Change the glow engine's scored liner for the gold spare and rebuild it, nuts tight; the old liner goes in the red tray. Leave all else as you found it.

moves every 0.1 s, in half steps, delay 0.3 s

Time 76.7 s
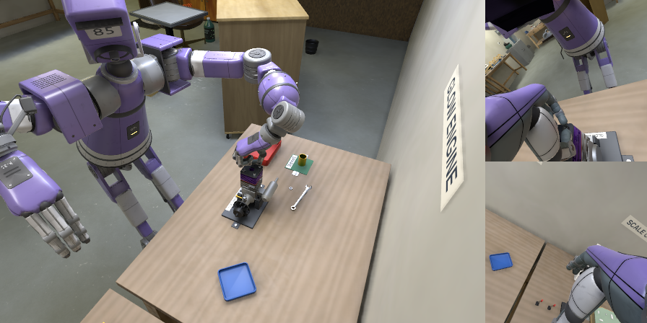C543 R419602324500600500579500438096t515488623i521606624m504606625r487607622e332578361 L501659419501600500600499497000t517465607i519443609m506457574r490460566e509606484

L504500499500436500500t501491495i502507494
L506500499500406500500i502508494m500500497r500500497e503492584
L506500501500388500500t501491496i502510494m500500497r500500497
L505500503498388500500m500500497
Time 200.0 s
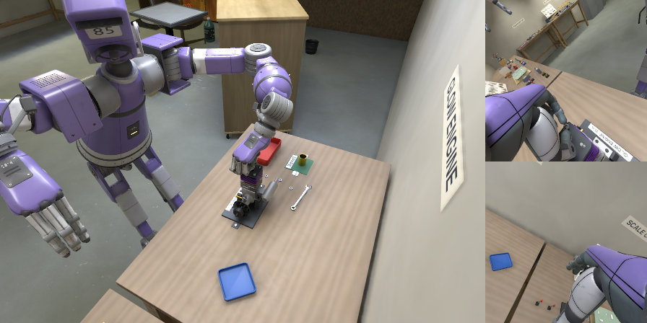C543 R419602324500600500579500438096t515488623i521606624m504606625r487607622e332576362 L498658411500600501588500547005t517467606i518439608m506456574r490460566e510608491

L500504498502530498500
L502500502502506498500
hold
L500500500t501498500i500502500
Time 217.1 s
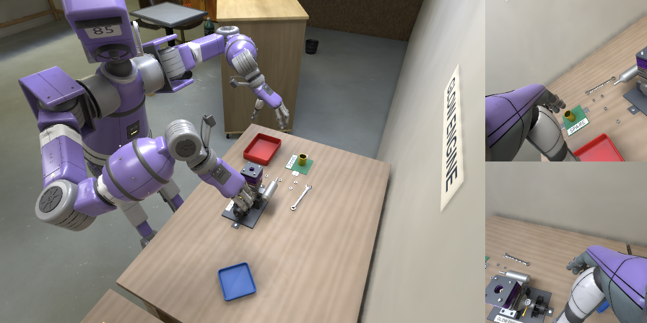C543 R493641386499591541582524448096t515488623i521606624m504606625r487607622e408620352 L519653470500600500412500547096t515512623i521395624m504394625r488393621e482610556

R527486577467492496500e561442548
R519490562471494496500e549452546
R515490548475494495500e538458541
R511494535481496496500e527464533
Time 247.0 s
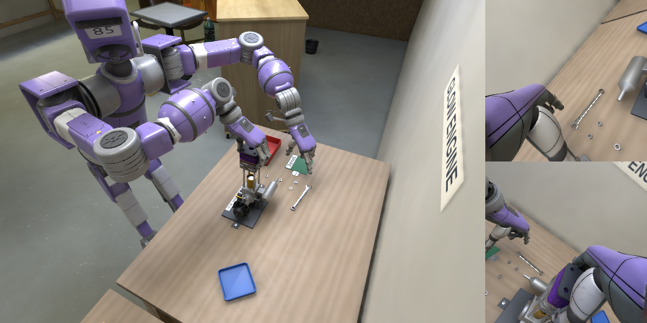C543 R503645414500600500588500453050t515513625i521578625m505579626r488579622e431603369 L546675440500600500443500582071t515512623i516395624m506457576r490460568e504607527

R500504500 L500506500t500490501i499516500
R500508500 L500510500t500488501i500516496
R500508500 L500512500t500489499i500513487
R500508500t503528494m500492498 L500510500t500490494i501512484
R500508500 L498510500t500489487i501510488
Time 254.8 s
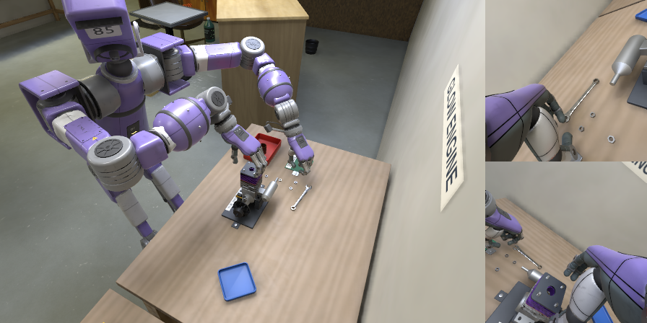C543 R497649408500600499587500451069t515505625i521589625m504589626r488589622e423606361 L546686440500600500443500582010t517470607i518435607m506457574r490460566e505612525

R401474410500508500500e381490443
R401474408500508502500e370492451
R401474408500506502500e364492464 L499504496
R401474407500508502500 L500520486500502500500
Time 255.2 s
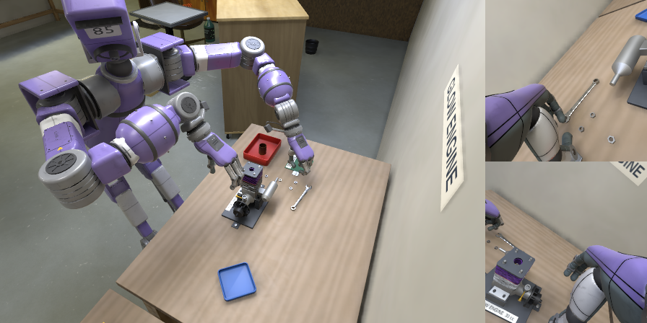C543 R478645391501600500585499447069t515505625i521589625m504589626r488589622e401604348 L546686440500600500443500582010t517470607i518435607m506457574r490460566e505612525

R401476408500508502500 L497534478500506500500
R401474407500508502500 L499540476500506500500
R405476412500506502500 L499540480500504500500
R415478423500506500500 L499530490
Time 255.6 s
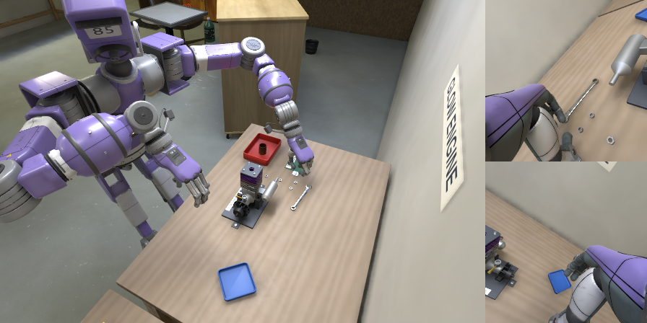C543 R457639371500600500582500443069t515505625i521589625m504589626r488589622e371604342 L546689438500600500444500583010t517470607i518435607m506457574r490460566e506613522

R429480435500506500500 L500522498
R447486451 L500520500
R465492468 L500516500
R486498484500502502500
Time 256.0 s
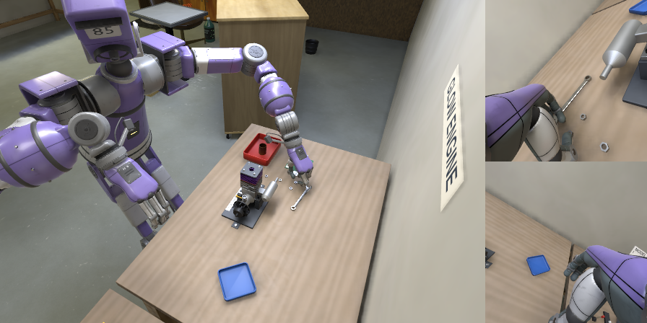C543 R438634354501600500579500439069t515505625i521589625m504589626r488589622e346605347 L546696435500600500446500584010t517470607i518435607m506457574r490460566e507616518

hold
hold
hold
Lt500495500i500504501
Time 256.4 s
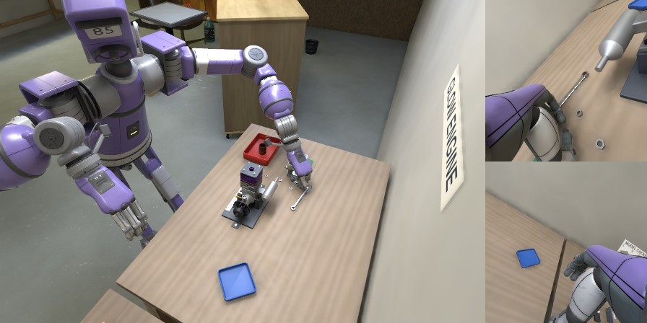C543 R432633348500600500578500438069t515505625i521589625m504589626r488589622e341606349 L545699435500600500446500584010t517470607i518435607m506457574r490460566e507617517

hold
L502500500i501505500
Lt500498500i501506500
Li501506500
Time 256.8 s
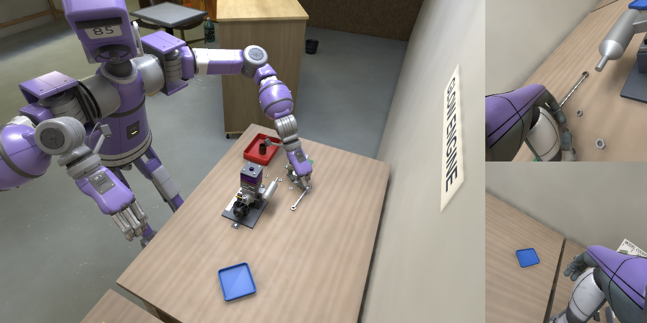C543 R432633348500600500578501438069t515505625i521589625m504589626r488589622e342606349 L545699435500600500446500584005t517467607i518438608m506457574r490460566e507617517

Lt500499500i500505500
Lt500498500i500506500
Lt500500498i500502498r500500499
Lt501497497i501504496m500500498r500500497
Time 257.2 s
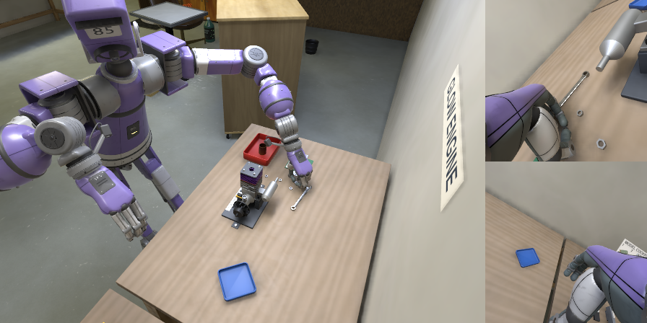C543 R432633348500600500578500438069t515505625i521589625m504589626r488589622e342606349 L546699435500600500446500584000t517465607i519444609m506457574r490460566e507617517

Lm500500497
Lt501494498i501505498m500500497r500500497
Lt500494497i501506497m500500497r500500497
Lt500493497i501507497m500500497r500500497
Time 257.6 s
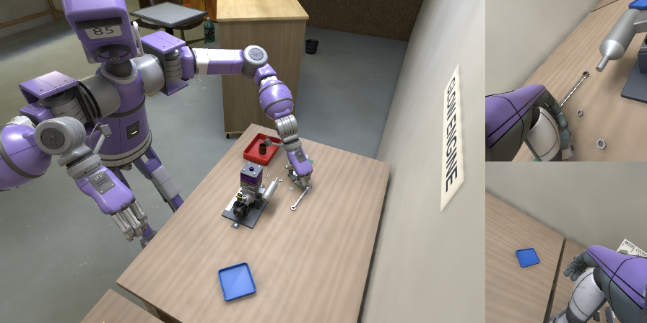C543 R432633348500600500578501438069t515505625i521589625m504589626r488589622e342606349 L546699435500600500446500584000t518466606i519445608m507457572r490460564e507617517

Lm500500497r500500497
hold
Lm500500497r500499497
hold
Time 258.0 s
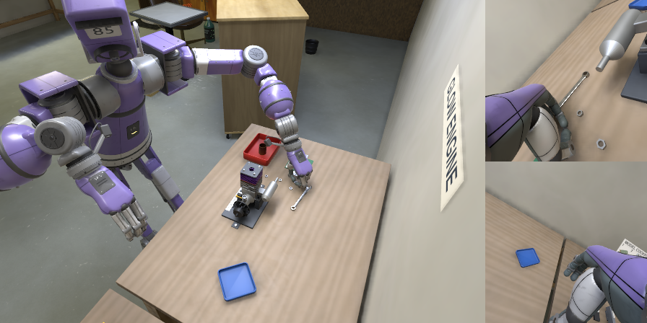C543 R432633348500600500578501438069t515505625i521589625m504589626r488589622e342606349 L546699435500600500446500584000t517466606i519445608m507457569r490460560e507617517

L500500500m500500497r500499498
L500496500
L500490500m500499498r500499499
L500482500
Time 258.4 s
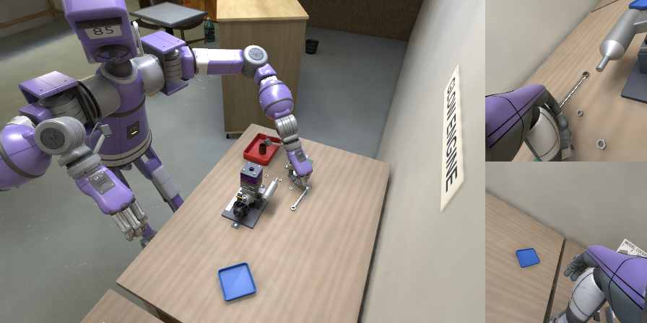C543 R432633348500600500578501438069t515505625i521589625m504589626r488589622e342606349 L546698435500600500446500584000t517466606i519445608m507457566r490459557e507617517

L498472498500496500500t501495497i501505497m500499498r500499499
L493464495500488500500t501497498i501503498m500499500r500499500
L487458492500472500500m500500502r500500501
L478448485500454502500r500501502e502482498
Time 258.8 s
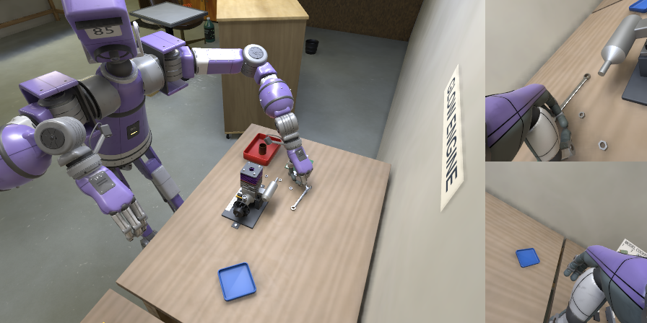C543 R432633348500600500578501438069t515505625i521589625m504589626r488589622e342606349 L546695435500600500445500584000t517466606i519445608m507455563r490458556e507616518

L469426478500432500500i500504498m500501502r500501502e506476483
L462410473500416500500t500496498e512474458
L457396467500400500500t500495498i501505497e518468425
L453394466502396500500i501506497m500499499r500499499e517462401
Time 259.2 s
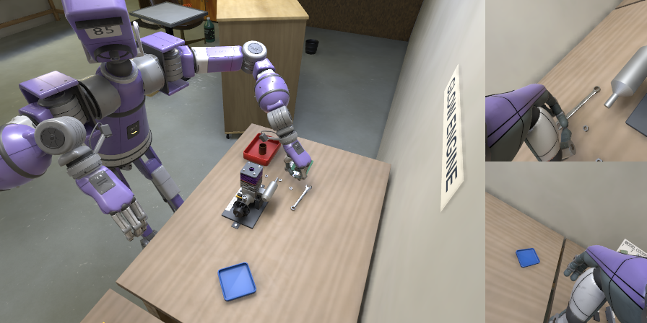C543 R432633348500600500578501438069t515505625i521589625m504589626r488589622e342605349 L541684432500600500422499563000t518466606i519445608m507456565r490458558e507612518

R500498500 L449396463502396500500t500494497m500499498r500499498e512460377
Re497496505 L444414461502400502500t501493496i501507496e502462368
L434440457503402504500m500500498e487450362
L427454449502404502500r500500499e471436359
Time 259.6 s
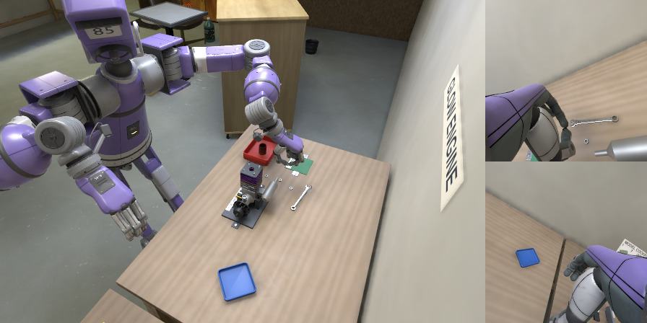C543 R432632348500600500578500438069t515505625i521589625m504589626r488589622e342605349 L532662425501600499400500495001t517466607i519445608m507455565r490457557e510605500

L418478445504406501500t501493497e454438357
L420492446502414502500e447446376
L433496455502430500500e449460404
L449502467500448500500e460480431
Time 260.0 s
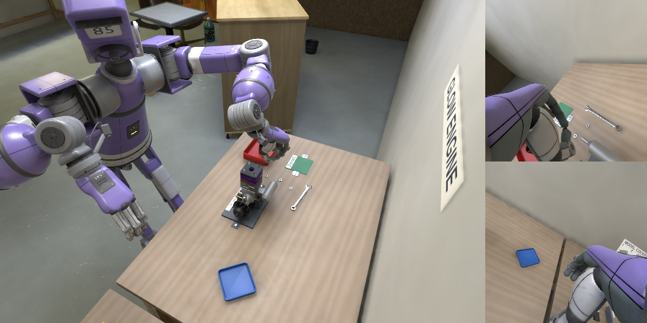C543 R432633348499600500578501438069t515505625i521589625m504589626r488589622e341605349 L515652414500600500431500427001t517466607i519445608m507455563r490457556e505594472

L469512480500470500500e476494459
L485520490500486502500e487500478
L495522495500494502500t500495497i501505497e492500489
L500518498t500497498i500503498m500500501r500500501e497500494
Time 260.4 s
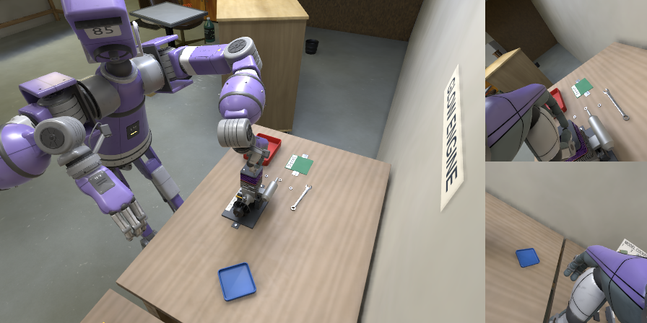C543 R432633348500600500578500438069t515505625i521589625m504589626r488589622e341605349 L506653409501600500458501409001t517466607i519445608m507455563r490457556e496589457

Lm500500502r500500502
Li501503498m500500503r500501502
Lr500501502
hold
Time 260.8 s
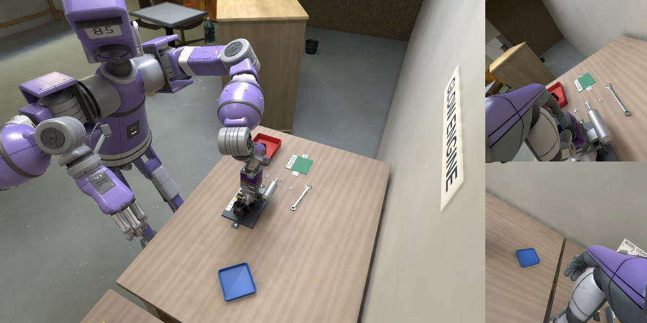C543 R432633348500600500578501438069t515505625i521589625m504589626r488589622e341605349 L506656408500600501460501408001t517466607i519445608m507455564r490457557e495589455

hold
L500504500
L500504502498500500500
L500506502m500501501r500500501
